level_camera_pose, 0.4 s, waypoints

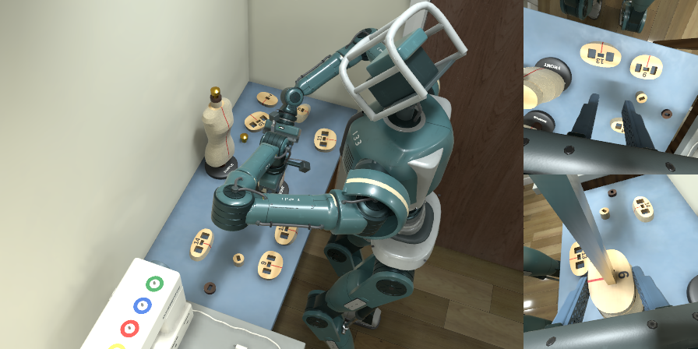R 43 1410 1197, -27 67 -69, -93 0 36, 58. L 37 1331 1006, 0 100 0, -34 0 -94, 33. Base. Camera 1567, 0 78 63, 100 0 0
R511852549473567431407500536058 L509833502500600500466500406033 B500500500

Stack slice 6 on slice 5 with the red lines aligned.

R510852549473567431407500536072
